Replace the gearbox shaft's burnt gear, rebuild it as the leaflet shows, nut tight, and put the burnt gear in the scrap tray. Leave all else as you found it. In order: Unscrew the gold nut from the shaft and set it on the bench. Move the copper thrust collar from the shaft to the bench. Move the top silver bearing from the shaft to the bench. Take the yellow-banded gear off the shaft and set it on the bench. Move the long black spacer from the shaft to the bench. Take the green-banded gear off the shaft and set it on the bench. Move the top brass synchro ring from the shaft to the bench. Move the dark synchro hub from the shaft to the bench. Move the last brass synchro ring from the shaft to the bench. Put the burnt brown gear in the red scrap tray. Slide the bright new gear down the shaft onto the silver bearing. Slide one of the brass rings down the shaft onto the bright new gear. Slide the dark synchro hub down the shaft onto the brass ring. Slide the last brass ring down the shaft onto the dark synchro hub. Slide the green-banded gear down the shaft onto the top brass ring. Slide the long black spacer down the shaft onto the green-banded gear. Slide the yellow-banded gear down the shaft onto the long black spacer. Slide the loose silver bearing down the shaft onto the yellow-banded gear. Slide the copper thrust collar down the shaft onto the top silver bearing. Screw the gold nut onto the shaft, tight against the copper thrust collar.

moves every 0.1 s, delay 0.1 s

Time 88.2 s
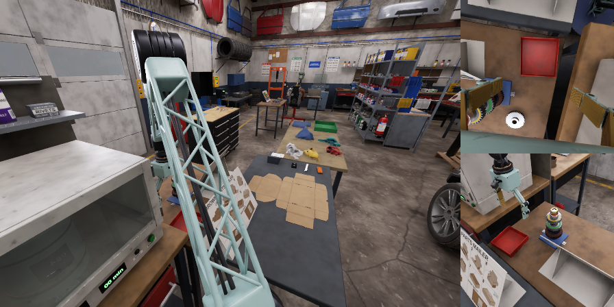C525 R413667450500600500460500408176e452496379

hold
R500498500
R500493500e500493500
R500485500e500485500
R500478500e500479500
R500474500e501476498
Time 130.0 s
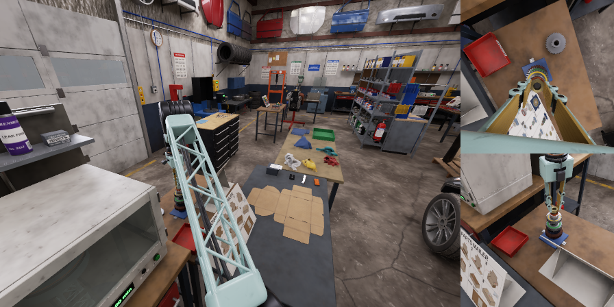C525 R406686507500600499436501577035e447543414

R500500502501458500500
R500500502500458500500
R500500502500458500500
R500500502500458501500
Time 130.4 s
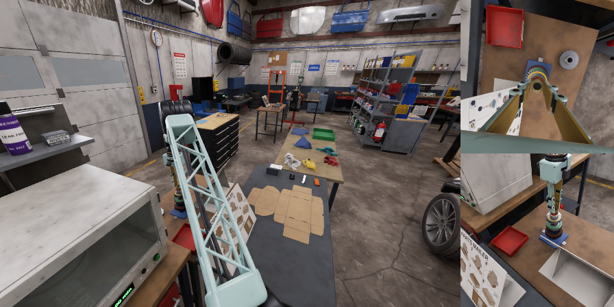C525 R406686507500600500404501527035e447543414

R500500502500458501500
R500500502500458500500
R500500502501458500500
R499500502501458501500
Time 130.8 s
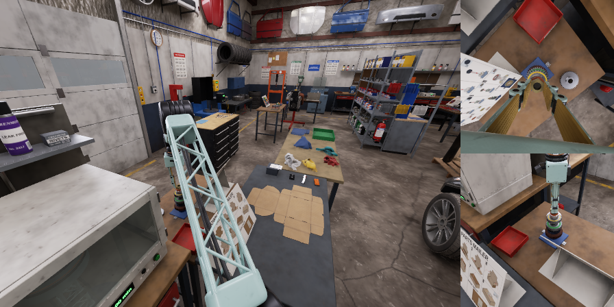C525 R406686507501600499406500466035e447543414

R499500502500458501500
R499500502500458500500
R499500502500458500500
R499500502500458501500
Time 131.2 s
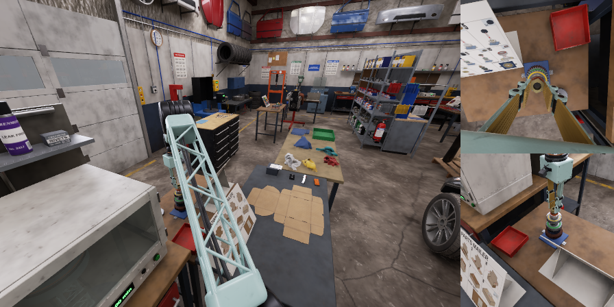C525 R406686507501600500443500418035e447543414

R499499502500459501500
R499499502500458500500
R499499502500458500500
R499498502500458500500
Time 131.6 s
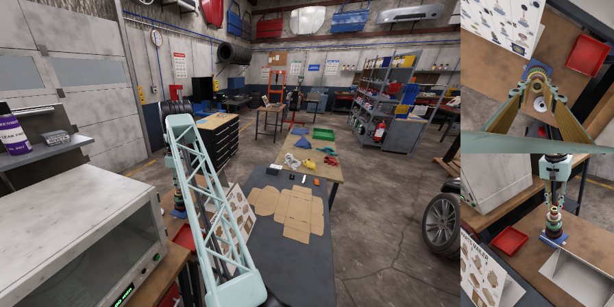C525 R406686507500600500500500400035e447543414

R499498502500458500500
R499498501500458500500
R499497501500459500500
R499497501500468500500
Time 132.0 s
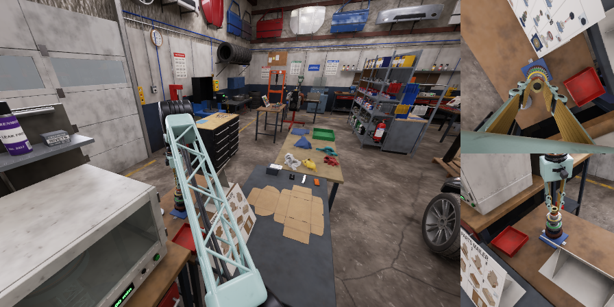C525 R406686507500600500557500418035e447542413

R500499501500484500500
hold
R500500500
hold
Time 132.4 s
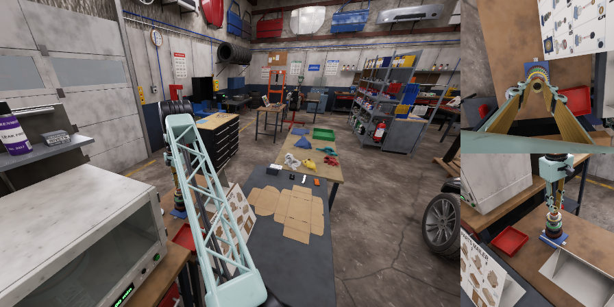C525 R406685507501600500579500438035e447542413

R499497501
R500495500
R503486497500499500500
R508478492500498501500
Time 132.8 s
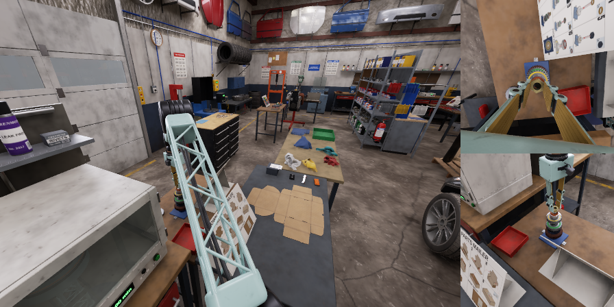C525 R406684507501600500579500438035e447542413

R517477482500496500500
R527486471499493500500
R534501463499491500500
R537514460498490499500
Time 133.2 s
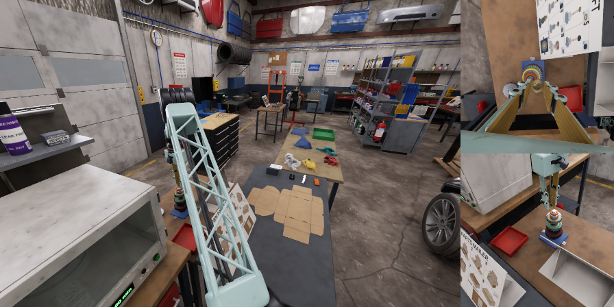C525 R412677501500600501582501443035e452529408

R535526462498491499500
R530536468498493499500
R524546475498494499500
R518551481498495499500
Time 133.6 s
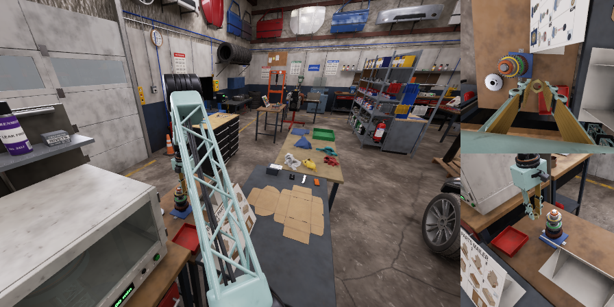C525 R427687485499600502589502454035e458520405

R513555485499496499500
R510556489
R507557492501499499500
R505557495501499500500
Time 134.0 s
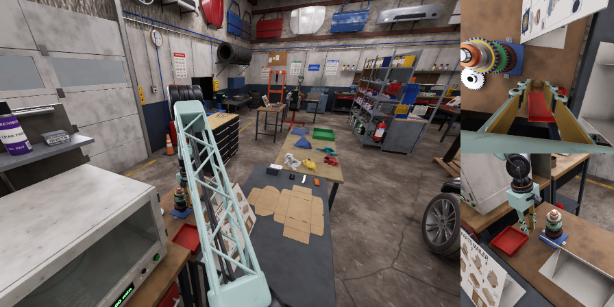C525 R433709478500600499591500459035e458531412

R503555497501499500500
R501549499
R500539500
R500529500
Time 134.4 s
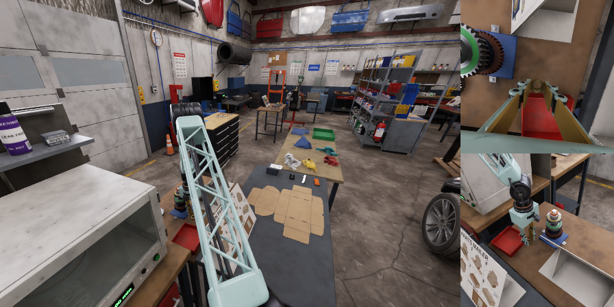C525 R434732477500600499592499460035e455547419

R500519500
R500510500
R500504500500500500516
R500502500
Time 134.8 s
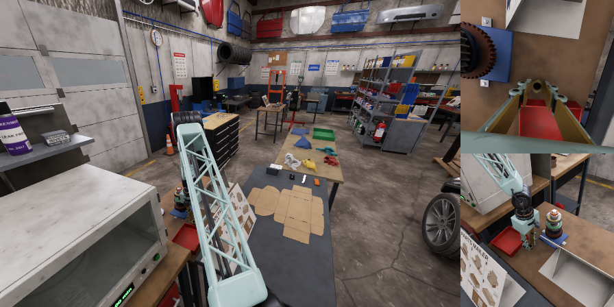C525 R434742477500600500592500460035e454554422

hold
hold
hold
hold
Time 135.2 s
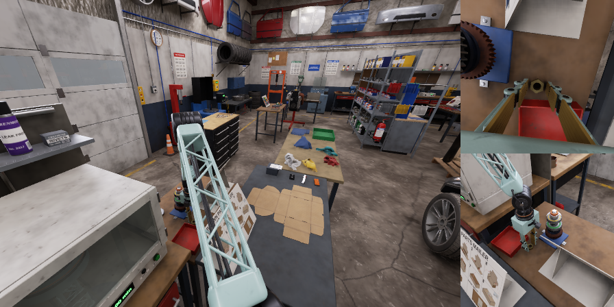C525 R434742477500600500592500460051e454555422

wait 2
R500494500
R500486500
R500472500
R500461500
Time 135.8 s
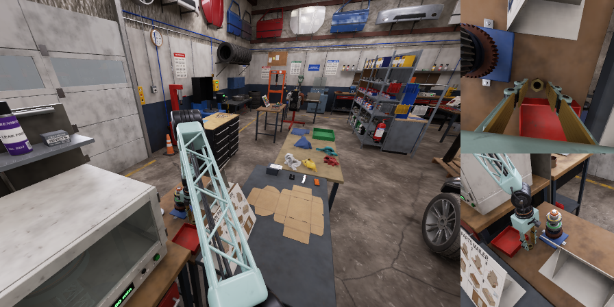C525 R434738477500600500592500460051e455553421

R499451501500502500500
R498446502500503500500
R496445504499506500500
R495444506498509500511
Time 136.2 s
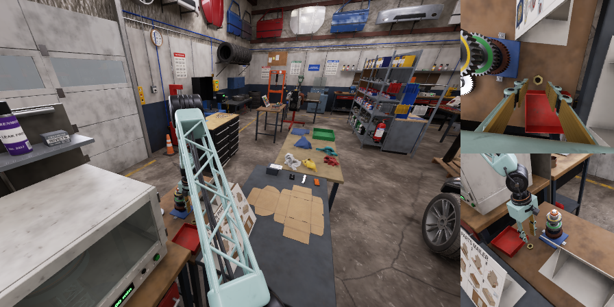C525 R434718477500600501591501458051e457537415

R492446509498513500500
R490449511498516499500
R488457512499518499500
R487464514499519500500
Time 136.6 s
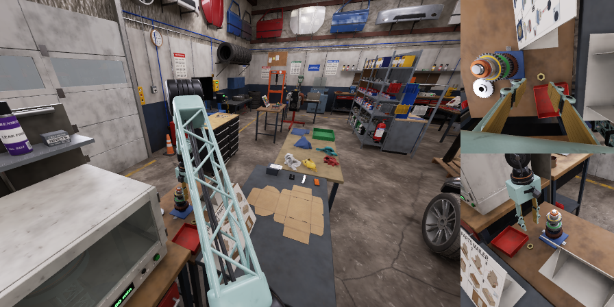C525 R430695481500600501580501441062e459524407

R487472514499519500500
R487478514499519500500
R487483513500519500500
R487485513500519500500
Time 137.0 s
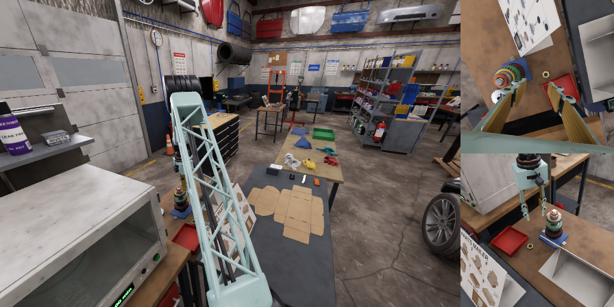C525 R425684487500600500561500420062e458521405

R487488513500519500500
R487491514500519500500
R488493514500519500500
R488494513501519500500
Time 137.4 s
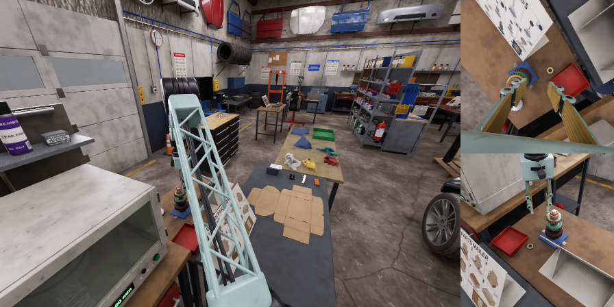C525 R420679492500600499536499407062e456523405

R488496513501519500500
R487496513501519501500
R488498513500519501500
R488499513500519500500
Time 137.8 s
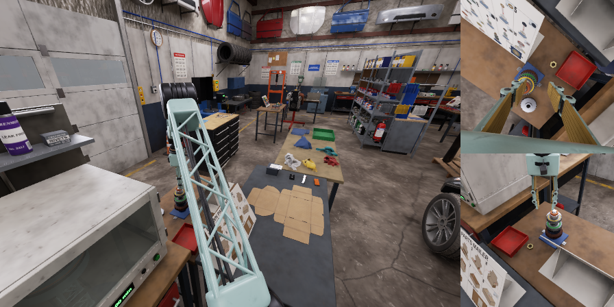C525 R415677498500600500508500400062e453527407

R487500513501519500500
R487501513501519500500
R489504512501517501500
R490506511501515501500
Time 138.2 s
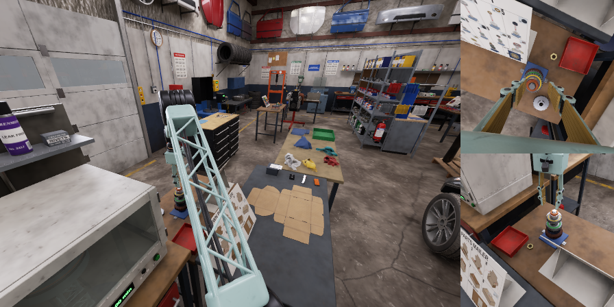C525 R409677503501600499480499402062e450533410

R491510509501514501500
R492516508501512500500
R495523506501508500500
R498526503
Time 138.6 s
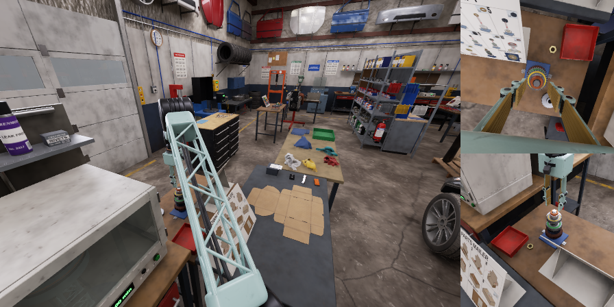C525 R406682507501600499462499408062e448540412

R500521501
R500514500
hold
hold
